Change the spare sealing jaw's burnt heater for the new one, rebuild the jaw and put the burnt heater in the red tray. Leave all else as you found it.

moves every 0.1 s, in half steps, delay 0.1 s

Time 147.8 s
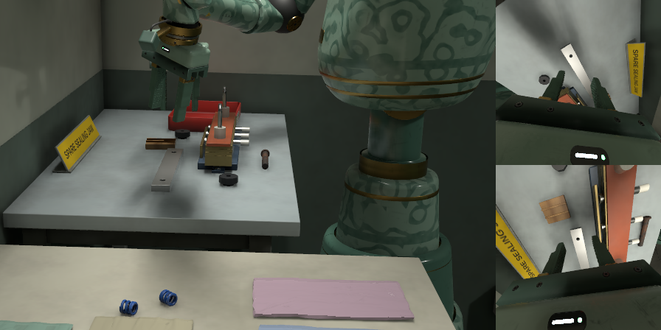C516 R467578621501600500600499499051e519531671 L466568566484598515422478559050e497488495

R494534493 L502576490488428474500
R498538499 L506576496486432480500
R500534500 L505560498489444485500
R502518501 L503534499494468493500
hold
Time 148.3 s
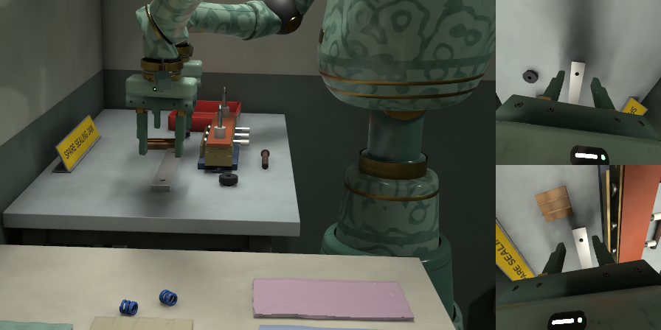C516 R465586619501600500600499500051e519532667 L465586563499600501400499505050e494497505

hold
R500500500 L503498499500500500500
hold
R500502500 L500502500
R504512500499502502500 L500516500e496504509
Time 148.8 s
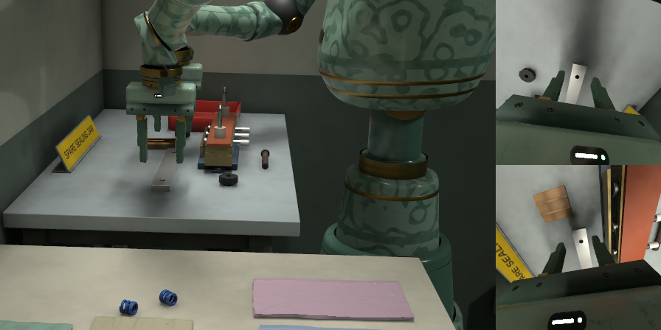C516 R466587619501600500600499500051e519532667 L465587563500600500400500500050e494498506

R506526500501504503500 L500532500
R504540501 L500542500
R502548501 L502546501
R502544501 L500538500
R500530500 L500524500
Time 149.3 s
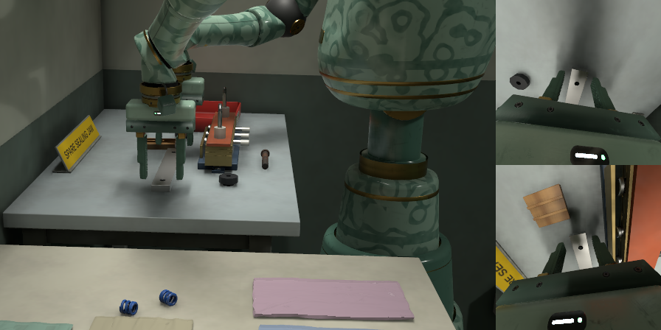C516 R466595619500600501600500498051e520533666 L465596563500600500400500500050e495502510

R500514500 L499510502
L502504501
hold
R500498500500500500460 L500498500500500500460
R500498500500500500460 L500498500500500500460
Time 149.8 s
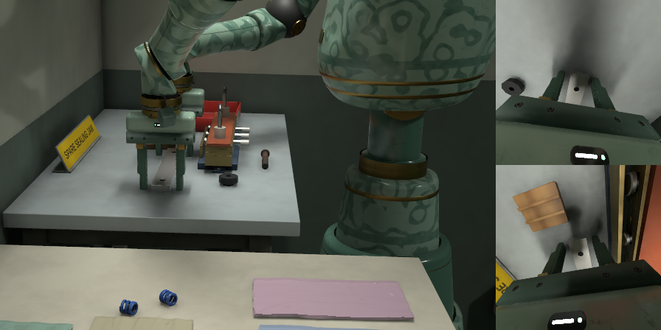C516 R466599619500600500600500498051e521533666 L465599563500600500400500500050e496504511

R500500500500500500467 L500498500500500500460
L502500501500500500490
L502500501500500500490
L502500501500500500490
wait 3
L500500500
hold
hold
R502484501 L500484500
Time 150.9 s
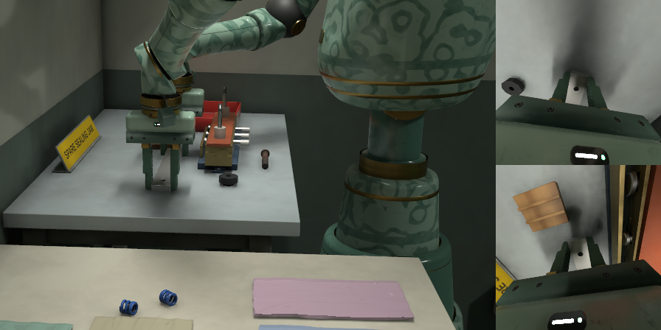C516 R466599619500600500600500498031e521533666 L465599563500600500400500500031e496504511

R502466501 L500466500
R501452503 L501452503
R503446508 L503446508
R505448515 L505446515
R507454522 L505452521
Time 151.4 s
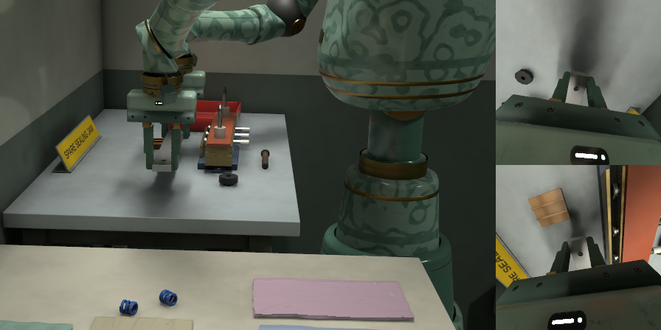C516 R467589620500600501600500498031e521533668 L466589564500600500400500500031e494499508

R508460529 L508460529
R512464535 L510462536
R514464542 L511464543501502498500
R516466549500500500500 L513464550
R516466553 L514464553
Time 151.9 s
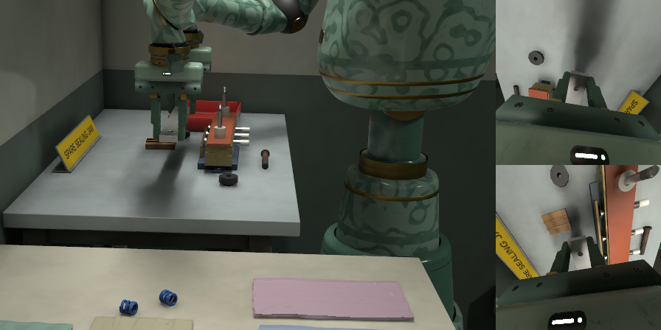C516 R469579629500600501600500497031e522532676 L468579573500600499400500500031e491494511

R516464553 L515464555
R516464553500500500500 L515464555
R516464553e516486547 L516464553
R516464553 L516464553
R517468550 L515466551
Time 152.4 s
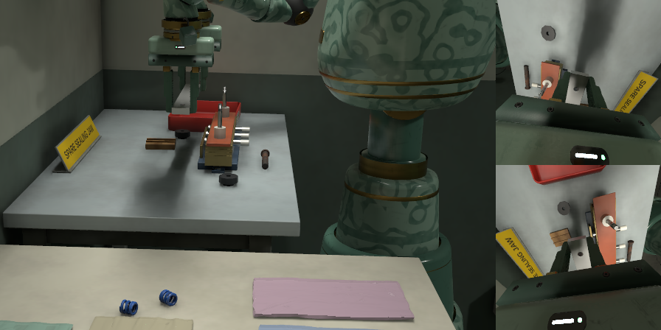C516 R474569644500600500600500497031e526529690 L472569588500600499400500501031e487490521

R518478537 L515476538
R517490524 L517488524
R512496509 L511496511
R506498502 L506498502
hold
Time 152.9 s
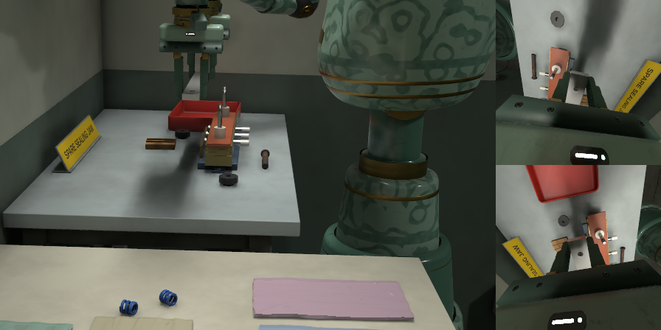C516 R477565651500600500600500496031e530525699 L475565595500600499400500501031e485487528

hold
R515500501 L515498501
R530502501 L532500501
R543504499500498500500 L545500500
R549504500e533506515 L551502500
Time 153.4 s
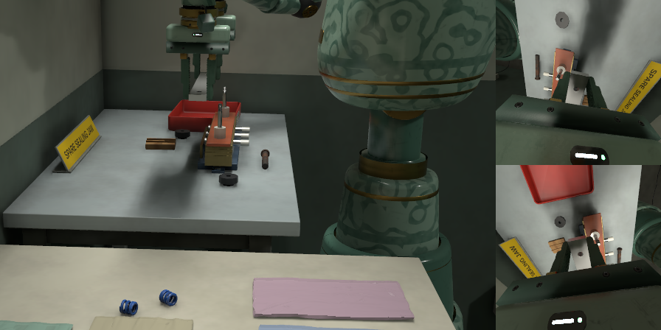C516 R481566651500600500600500497031e531525700 L480566595500600499400500501031e485487527

R542504501500498500500 L545502500
R532504500 L534502500503500499500
R517502500 L519500501
R506504500 L506500500
R500506500 L502502501
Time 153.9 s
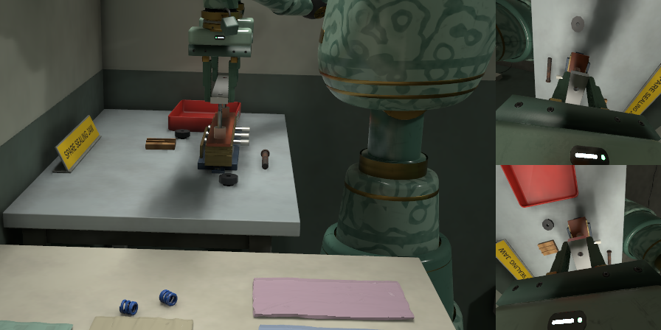C516 R489567651500600500600500497031e538526703 L488567595500600499400500500031e485488527

R500508500 L500506500
R500508500 L502506501
R502508501 L502506501
R502508501 L502506501
R500508500 L500506500
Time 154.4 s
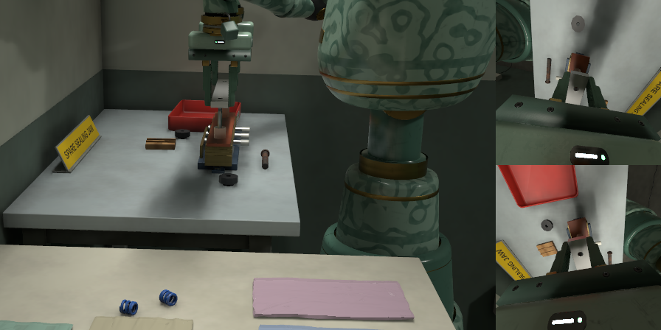C516 R489569651500600500600500498031e539527702 L488569595500600499400500500031e485489527

R500508500 L500506500
R500508500 L500506500
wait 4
L502498501
R502500501
R502502501 L503502499
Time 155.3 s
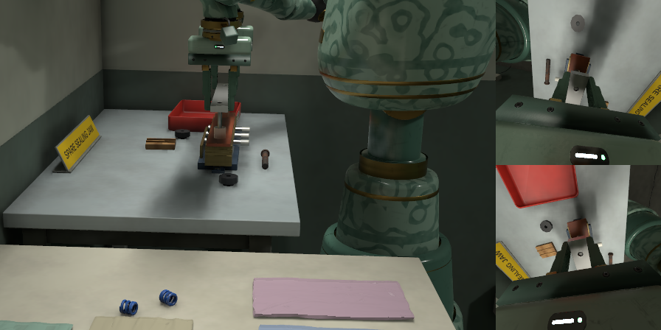C516 R489571651500600500600500498031e540528702 L488571595500600500400500500031e486491527

R502504501 L503504499
R500506500 L503504499
R500506500 L500504500
R502506501 L500504500
R502506501 L502504501
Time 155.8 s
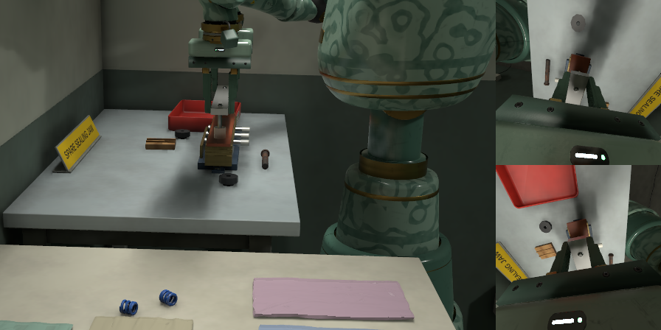C516 R489572651500600500600500498031e540528701 L488572595500600500400500500031e486492527

L502502501
hold
hold
R501506498 L501506498
R501514498 L501514498
R500518500 L502518501
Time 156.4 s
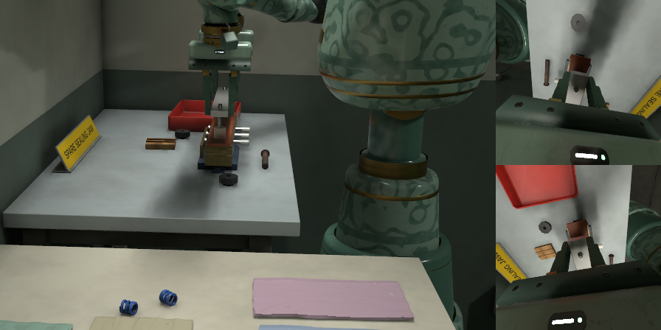C516 R489574651500600500600500498031e541528701 L488573595500600500400500500031e486493527

R500518500e512510492 L502516501
R502516501e512510492 L502516501
R502514501 L502514501
R500510500 L500510500
R500506500 L500506500
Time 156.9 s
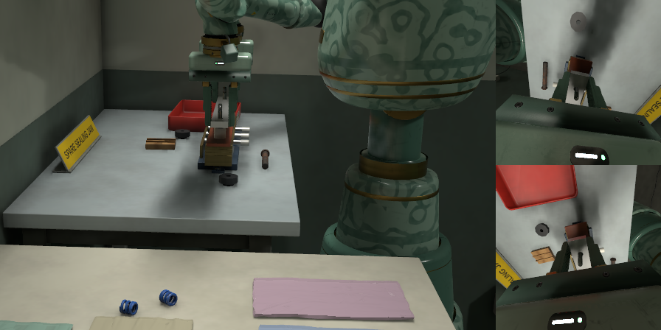C516 R490579651500600500600500498031e543531699 L488578595500600500400500500031e488496528

R500504500
hold
hold
L500500500
R501500498500500500517 L500504500500500500517
hold
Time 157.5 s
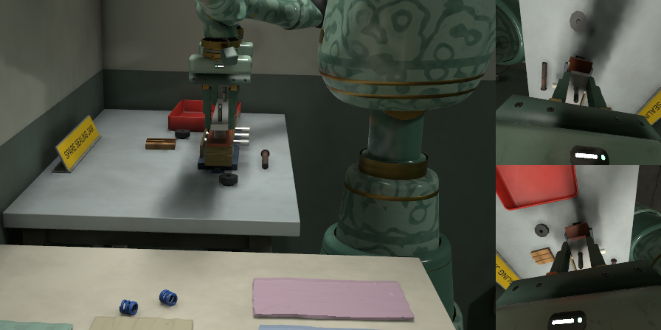C516 R489580651500600500600500498031e543531699 L488579595500600500400500500031e488497528

hold
hold
L502498494
R502490501 L500490477
R502480501 L498486454
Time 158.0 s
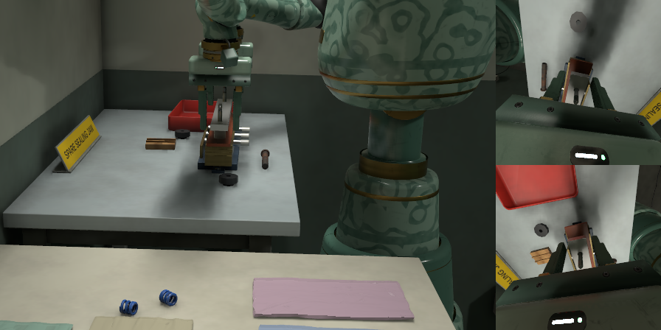C516 R490580651500600500600500498048e543531699 L488579594500600500400500500048e488497528

R500472500 L498488426
R498468499 L498492405500498500484
R497470501 L495496395504490506500
R496476505500498500500 L493500395508482512500
R492480505500486500500 L492500396512478513500
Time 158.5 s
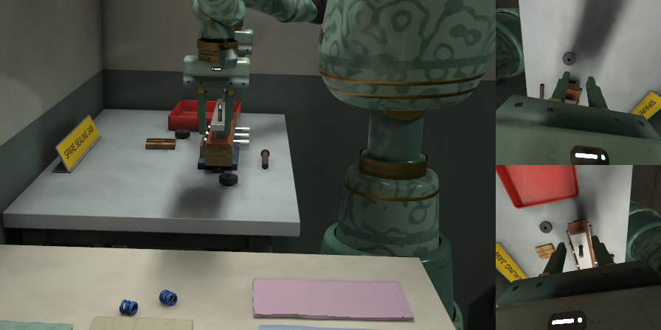C516 R489572651500600500600500498048e541528701 L487577572497600503400497495032e492493508

R488486508500474500500e489496502 L492498396514478514500e572484390
R482490513501464498500e492496499 L492498396514478514500e580480396
R479494516501458498500 L492500396514478514500e587478407
R472496517500452500500 L492500396517478513500
R471500521500448500500 L492498396517478511500
